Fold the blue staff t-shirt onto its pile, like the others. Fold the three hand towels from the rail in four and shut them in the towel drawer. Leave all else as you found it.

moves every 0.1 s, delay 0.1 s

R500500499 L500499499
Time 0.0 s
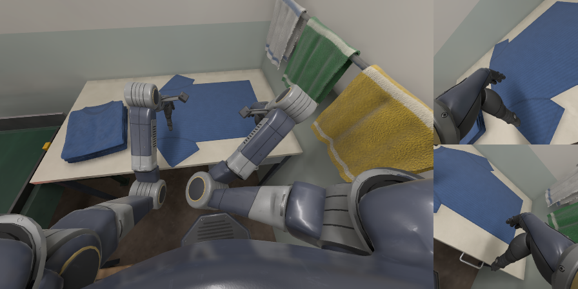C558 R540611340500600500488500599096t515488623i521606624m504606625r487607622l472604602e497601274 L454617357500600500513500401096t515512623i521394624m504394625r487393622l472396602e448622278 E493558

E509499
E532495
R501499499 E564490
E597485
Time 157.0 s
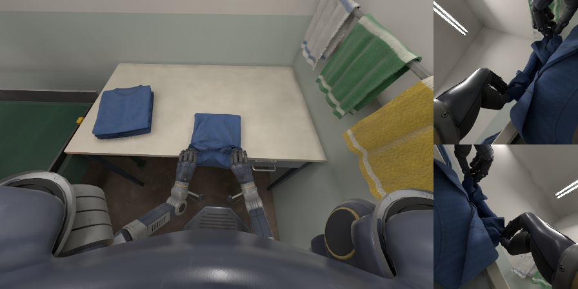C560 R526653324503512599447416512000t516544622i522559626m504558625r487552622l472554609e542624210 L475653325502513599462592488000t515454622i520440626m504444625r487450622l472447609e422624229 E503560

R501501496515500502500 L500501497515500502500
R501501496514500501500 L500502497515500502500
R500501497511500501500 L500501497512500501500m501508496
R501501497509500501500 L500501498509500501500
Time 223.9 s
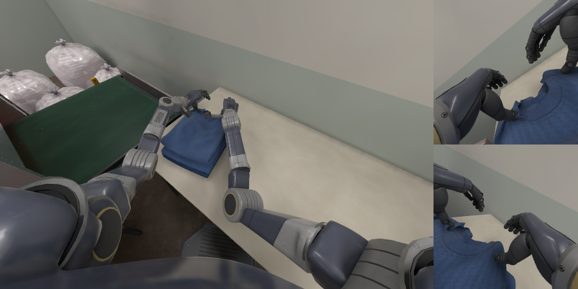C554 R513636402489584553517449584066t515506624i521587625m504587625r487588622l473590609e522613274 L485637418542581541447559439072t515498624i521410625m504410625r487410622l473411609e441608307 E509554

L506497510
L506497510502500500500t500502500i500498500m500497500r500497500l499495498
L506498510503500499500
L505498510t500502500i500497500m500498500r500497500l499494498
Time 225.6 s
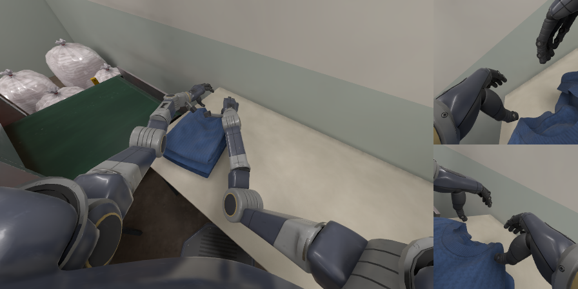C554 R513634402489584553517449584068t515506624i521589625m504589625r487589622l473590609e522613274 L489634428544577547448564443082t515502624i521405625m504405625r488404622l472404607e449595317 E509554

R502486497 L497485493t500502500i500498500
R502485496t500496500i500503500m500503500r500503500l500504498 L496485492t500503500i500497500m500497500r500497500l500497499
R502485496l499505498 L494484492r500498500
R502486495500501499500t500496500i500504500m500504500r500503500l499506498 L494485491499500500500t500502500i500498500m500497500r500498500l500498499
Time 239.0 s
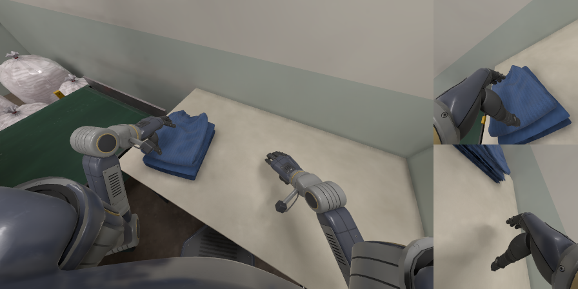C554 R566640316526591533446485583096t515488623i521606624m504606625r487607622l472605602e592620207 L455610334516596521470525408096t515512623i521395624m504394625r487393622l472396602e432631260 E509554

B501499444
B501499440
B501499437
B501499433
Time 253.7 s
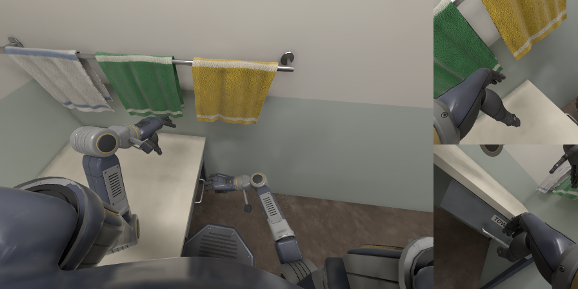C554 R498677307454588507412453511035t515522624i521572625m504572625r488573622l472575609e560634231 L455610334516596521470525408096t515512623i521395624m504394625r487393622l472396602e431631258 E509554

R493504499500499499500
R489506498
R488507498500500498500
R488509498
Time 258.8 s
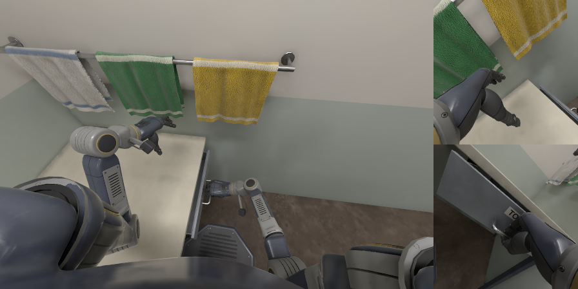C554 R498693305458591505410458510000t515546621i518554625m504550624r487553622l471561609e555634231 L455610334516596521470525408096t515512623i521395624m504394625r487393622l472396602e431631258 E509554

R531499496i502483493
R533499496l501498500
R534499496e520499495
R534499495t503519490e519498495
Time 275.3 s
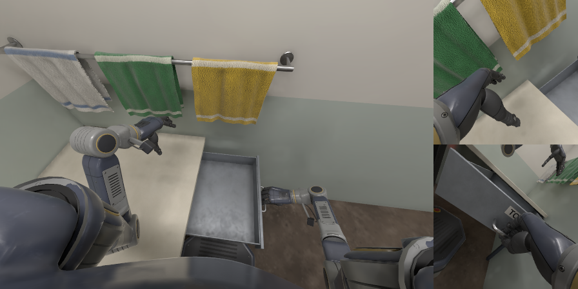C554 R563693297459591505410458510000t516547621i525554626m505548624r487551622l472561610e586628230 L455610334516596521470525408096t515512623i521395624m504394625r487393622l472396602e431631258 E509554

R503500498t500501500i501500500m500501500r500501500l500501500
Rt500499500i500500499m500502500r500501500l500501500
R502500499t499494500i500503499m500506500r500504500l501503500
R503500499t499485502i499510500m500513502r500513499l501504499
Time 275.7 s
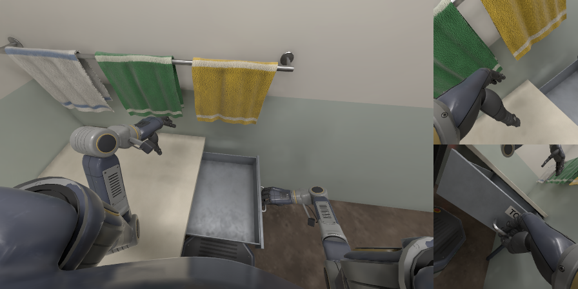C554 R564693297458591505410458510000t517548621i527557625m505550623r487554623l472564610e587628230 L455610334516596521470525408096t515512623i521395624m504394625r487393622l472396602e431631258 E509554

Rt498490502i496505500m500507501r501505498l501502499
R501500499t499486502i496508500m500511501r501509499l500508499
R501500499t499492502i496502500m500505501r500504500l500505499
R502500500t500489501i498506500m500509501r500508501l500507500
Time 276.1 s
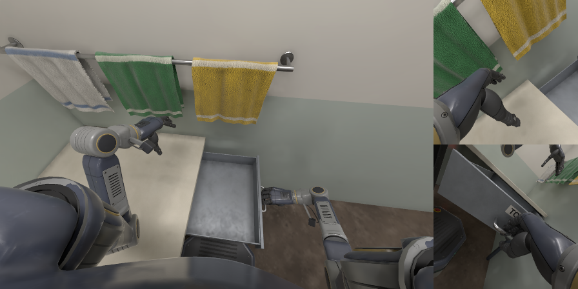C554 R565694297458591505410458510017t515532623i523566625m504563625r488565621l473572609e587628230 L455610334516596521470525408096t515512623i521395624m504394625r487393622l472396602e431631258 E509554

R501499500t500495500i499503500m500504500r500503500l500500501
R501493499t500494500i499504500m500505500r500504500l500500501
R501486498r500503500l500499500
R501483499t500497500i500503500m500503500r500503500l500501500
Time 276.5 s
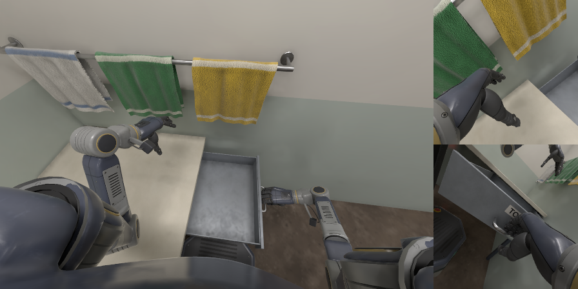C554 R566692297458591506410458510031t515524624i521570625m504570625r488570621l473574610e587628229 L455610334516596521470525408096t515512623i521395624m504394625r487393622l472396602e431631258 E509554

R501484499t500498500
R501490499i500501500l500501500
hold
hold
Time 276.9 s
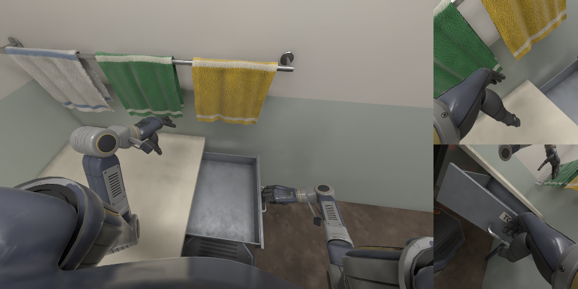C554 R566686297458591506410458510036t515522624i521572625m504572625r488573621l473575610e587628228 L455610334516596521470525408096t515512623i521395624m504394625r487393622l472396602e431631259 E509554

hold
hold
hold
R499499499
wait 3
Lt500497501i500502501m500503500r500503500l500502501
R500497500500501500500 Lt500500501i501500500m500501500r500501500l500501500
R500493500500502500500m500501500 L500499499t500499501i500501500r500501500
R499487500499503500500 L501498498l500500501
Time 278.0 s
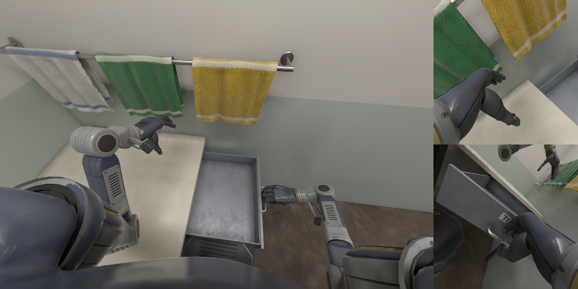C554 R566686297458591506410458511036t515521624i521572625m504572625r488573621l473575609e586628227 L455610334516596521470525408096t515512623i521396625m504395625r487395622l472397603e431631259 E509554

R499481500497505501500t500499500i500501500r500501500l500501500e490503494 L502497498t500498501i500501501m500502500r500502500
R500475500497507501500 L503497498
R500470501497508500500t500499500i500501500m500501500r500501500l500501500 L504497498t500497501i500503501m500503500r500503500l500502501
R499469502496508500500t500499500r500501500 L505497498t500494501i500505501
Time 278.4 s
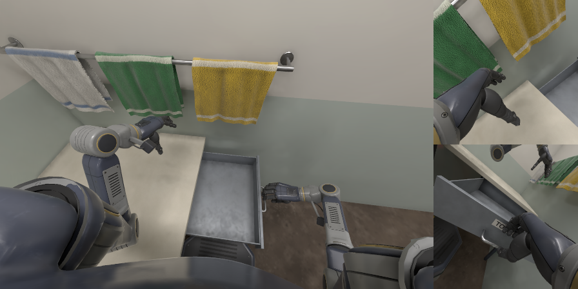C554 R566676297458591506412458521037t515521624i521573625m504573625r488573621l473576609e582629223 L456609334516597521470525408096t515510624i521398625m504397625r487397622l472399604e430630260 E509554

R499471502495509501500t500499500i500501500r500501500l500501500 L505496498t500496501i500500499m500503500r500502500l500501501
R499474502496509501500 L505496498t500495501i500498499m500502500r500502500
R499477502496509501500 L505497498500500501500t500487502i500501500m500504500r500503500
R497480503495511501500 L505497498500499504500t500500499i500497498m500502500
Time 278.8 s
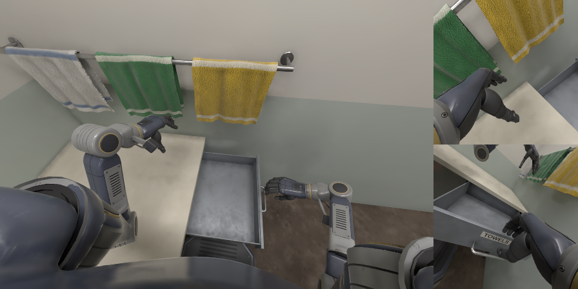C554 R566664298459591506416459535039t515520624i521574625m504574625r488574622l472576609e578630221 L459607334516597521470525408087t515503625i521404627m504400625r487400622l473401605e428630261 E509554

R495483504494513500500t500499500m500501500r500501500l500501500 L506497499499498507500t500503499m500502500r500502500l500501501
R491484505494515500500 L507497499498498508500
R487485506494515500500 L507497499499498509500t500501499m500502500r500502500l500502501
R484486508494515500500 L507497499499498509500
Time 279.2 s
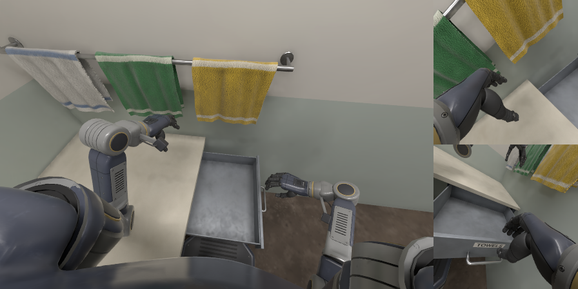C554 R563656301460591506426463556040t514519624i521574625m504575625r488575622l472577609e567632221 L461606333505598519470520407085t515503625i521405627m504402625r487402622l473403606e423626269 E509554

R482487508494515500500i500501500 L508498499498498508500t500498500i500495498m500502500r500502500
R480488508494515500500 L508498499498498508500t500492501i500496499m500503500
R478489509494514500500 L508497499499498509500t500498500i500494498m500502500r500502500l500501501
R477490510494514500500 L508497499499498509500t500501500i500500499m499500500
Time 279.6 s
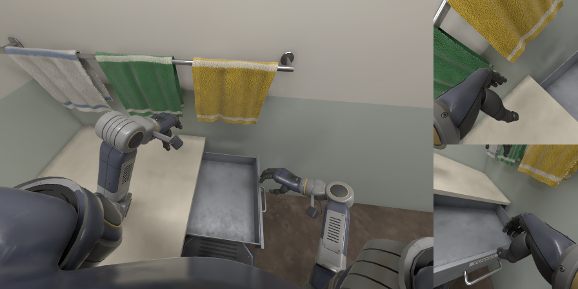C554 R554651305462592506440470574041t514519624i521575625m504575625r488575622l472577609e567631214 L464605333491598517471514405079t515498625i521404627m504405625r488404622l473403606e421620281 E509554

R476490510494515500500t501499500m500501500r500501500l500501500 L508498500498498509500t500494500i500498499m500502500r500502500l500502501
R476490510494515500500 L509498500498498509500t500500499i501494498m500501500l500501500e493477530
R476489510494515500500t500499500 L510498500499498508500t500500499i501501498m500502500r500502500l500501501e476458533
R477489510494515500500 L509498500499498508500t500496500i500495499m500503500e469443536
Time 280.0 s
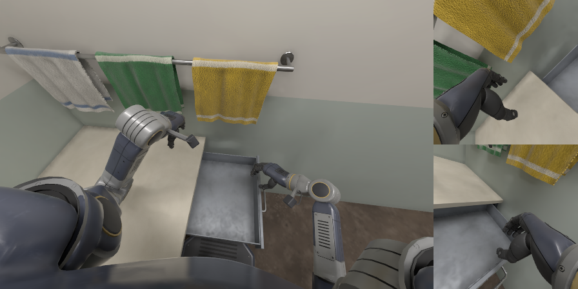C554 R544647310463593506459478588042t515519624i521575625m504576625r488576622l472578609e569630212 L467605333477596514473507404077t515497624i521405627m504407625r488406622l473406608e416608294 E509554

R478488510494515500500i500501500 L507498499498498508500t501485501i500501500m500506500r500502500l499500500e478438535
R480488510494515500500 L508498499498498508500t500501500i500499498m500501500e490441531
R483488509494515500500 L509497500498498509500t500505500i500507499m500500501r500502500l500502501e500444529
R487487508494515500500 L510497500498498509500i500503499m500499500e508447526
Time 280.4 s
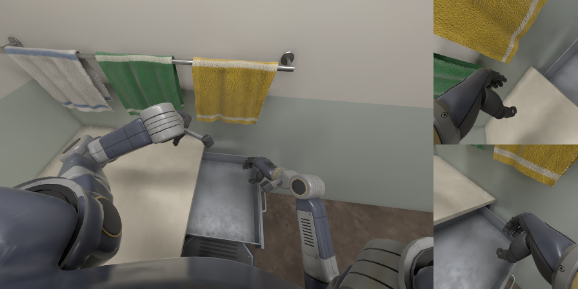C554 R535642314465594505480487597043t515518624i521576625m504576625r488576622l472578609e567632219 L471604334464593511475502403069t515492625i521406626m504410625r488408622l472407608e411582309 E509554

R490485508495515500500t500499500r500501500l500501500 L510497499499498508500t500501500i500501500m500501500r500502500e513453522
R494483507496514500500 L510496499500498506500t500499500m500500499e515463517
R497483506498512499500 L510495499501499503500t500492500i500503500m500502500r500502500l500502501e515472511
R499481505503507498500e491500512 L509494499504501498500t500498500m500502500r500502500e504478504
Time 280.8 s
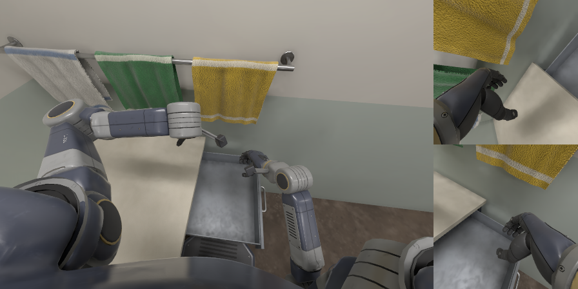C554 R531635318466594506502494600043t515518624i521576625m504576625r488577621l472579610e561633227 L474602334453588508478498402071t515495625i521408626m504410625r488410622l472408608e417564316 E509554

R501480504507503496500 L508493498507502493500t500499500i500503500m500503500r500503500l500503501e494481499
R503479503509501495500 L508491497508503490500i500503500e490484495
R503476503509501495500 L509490498508503490500t500496500i500501500r500503500l500502500e491484495
R504475503509501495500e494501507 L509490498509503490500t501486499i500506500m500503500e492482494
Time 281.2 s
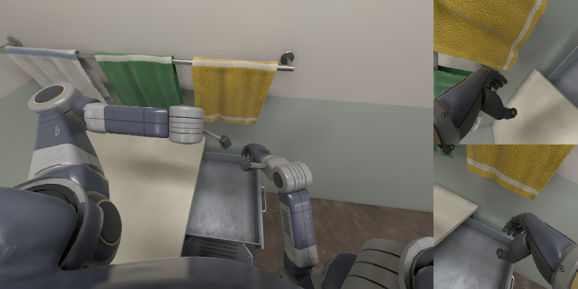C554 R531627321472595516506485599043t515517624i521576625m504576625r488577621l472579610e559634229 L478600334461591517476508403065t515492625i521412626m504413625r488413622l472411609e415558316 E509554

R505475503510501496500e492503509 L510489498509503490500t500498500i500504500m500504500r500503500l500502500e492483494
R507473503510501496500e491502510 L510487499508503490500i500503500m500503500e494490495
R508471503509500495500e490500512 L510486499508503490500t499504500i500502500m500503500r500502500l500503500
R510470502509501495500e488499514 L510486498508503490500l500502500
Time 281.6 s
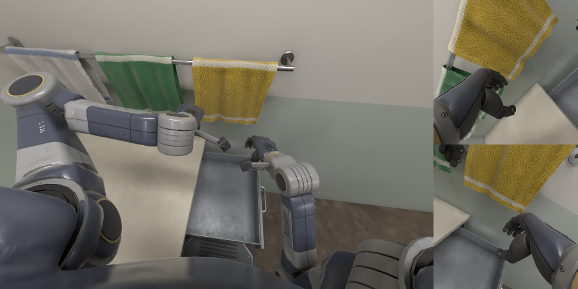C554 R534614323479593532506469595043t515517624i521576625m504576625r488577621l472579610e555634234 L483594334478592532474526407057t515488625i521416626m504417625r488416622l472414609e411551313 E509554

R510469502509501496500 L511485498508503490500t500498500i500503500m500502500r500503500l500502500
R511469502509501496500 L511484498508503490500t500497500i500501500
R514468502510501495500 L511484499509503490500t501490499i500505499m500503499r500503500l500503500
R515467502510501495500 L512484499509502491500t500497500i500502500m500501500l500502500
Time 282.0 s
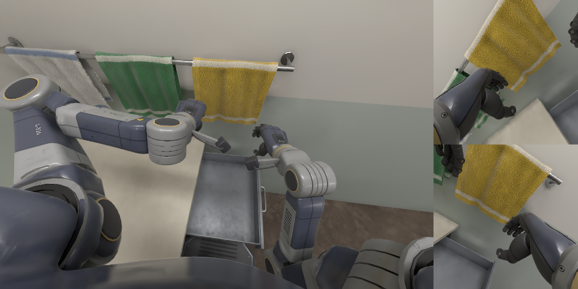C554 R540600325486588545505456589043t515517624i521576625m504576625r488577621l472579610e549634242 L489587334494589544475542413052t515486625i521419626m504419625r488419622l472417609e410553312 E509554

R516466501509501495500 L512483498508502491500t501491499i500506500m500504500r500503500l500503500
R518464501509501495500 L513482499508503490500t499500500i500501500m500500501r500502500e501499500
R518465501509501496500 L512482499508503490500t500502500i500501500m500502500r500502500l500502500
R517470500508501497500 L510485499507503492500
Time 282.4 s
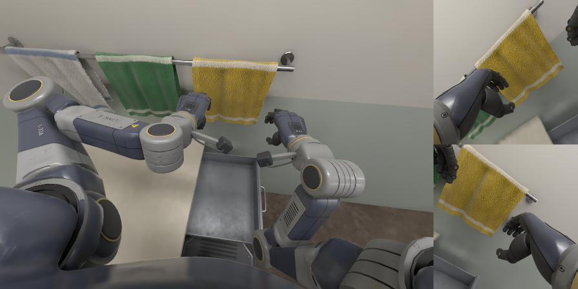C554 R547585327493582557502443582043t515517624i521576625m504576625r488577621l472579610e541630257 L495580335509583555479556420042t515480624i521423625m504421625r488422622l472420609e411553313 E509554

R514476500506501497500 L509488499506502494500m500502500
R510484500504500498500 L506492499504501496500i500501500
R506491499503500499500 L504495499502501497500
R503495499
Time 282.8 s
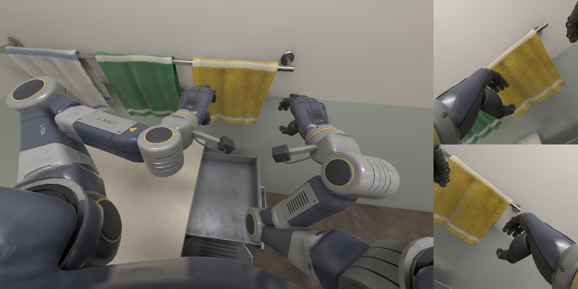C554 R553575327497577563500437577043t515517624i521576625m504576625r488577621l472579610e539626265 L498575335517577561482563425044t515483624i521424625m504423625r488423622l472421609e412554313 E509554

L501499498
hold
hold
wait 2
R501498498 L500498499
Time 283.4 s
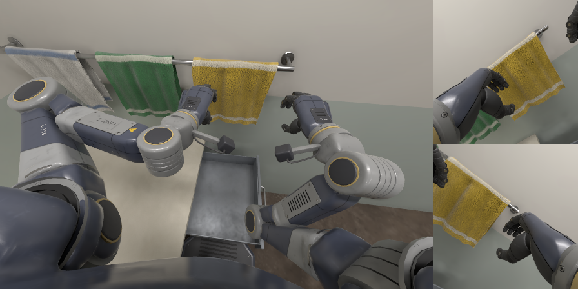C554 R553575328497577564500436577043t515517624i521576625m504576625r488577621l472579610e539626266 L498575335518577561483564425044t515483624i521424625m504423625r488423622l472421609e412554314 E509554

R501494498e499494500 L500494499e500493500
R500488499e499488498 L500488499e501486500
R500483499e500483498 L501482498e501482500
R501478498e499478504 L501478498e500480500
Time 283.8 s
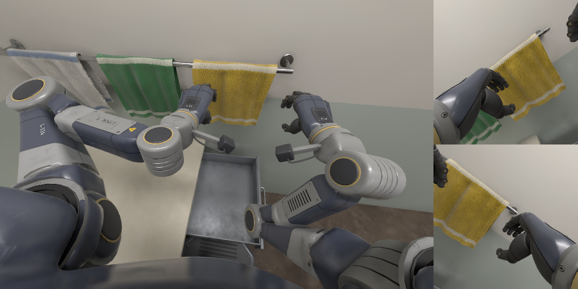C554 R553574327497577564501436577043t515517624i521576625m504576625r488577621l472579610e538624266 L498574335518577561483564425044t515483624i521424625m504423625r488423622l472421609e412553313 E509554

R501475498e498475509 L500475499e500479500
R500477499e499477505 L500477499e500480500
R500478499e499478503 L500478499e500480500
R500479499e500479501 L501479498e500480500
